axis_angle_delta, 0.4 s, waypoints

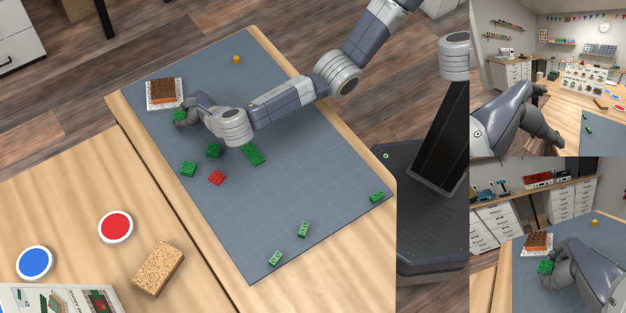R 550 -549 27, 38 -60 -70, -84 -54 0, 13, tips 15 28 124, 16 69 125, 6 43 71, -10 40 63, -21 39 57. L 427 105 286, 51 -57 -64, -85 -42 -30, 96, tips 15 12 123, 21 -106 124, 4 -106 125, -13 -107 122, -28 -104 102. Base. Camera 1055 90 1125, -39 -35 -85, -63 78 -4

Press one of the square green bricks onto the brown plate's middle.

right position: -0.6 -1.3 3.3; rotation: 0.16 -0.08 0.98 1.9; gripper: 0.0; thumb: 0.2 2.1 -0.7; index: 0.3 -2.3 -0.7; middle: 0.0 0.0 -0.5; ring: 0.0 0.0 -0.5; little: 0.0 0.1 -0.4
left position: 0.0 0.0 0.0; rotation: -0.99 0.09 0.04 0.1
base: 0.0 0.0 0.0
